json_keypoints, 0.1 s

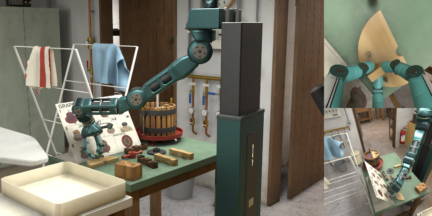R 503 207 36, -29 4 -96, -35 92 14, 14, tips 0 -16 151, 13 7 151, -14 8 151. Base. Camera -900 1703 621, 56 -81 -18, -82 -57 0
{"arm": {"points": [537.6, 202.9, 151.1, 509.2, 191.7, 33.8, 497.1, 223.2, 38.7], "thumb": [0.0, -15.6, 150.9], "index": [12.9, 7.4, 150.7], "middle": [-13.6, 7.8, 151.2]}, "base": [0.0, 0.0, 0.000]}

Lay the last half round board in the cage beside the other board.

{"arm": {"points": [541.5, 201.3, 172.8, 509.9, 195.5, 56.7, 502.5, 213.9, 59.6], "thumb": [0.0, -3.7, 144.9], "index": [-2.2, -1.4, 141.7], "middle": [3.3, -2.1, 141.3]}, "base": [-0.1, 0.0, 0.000]}
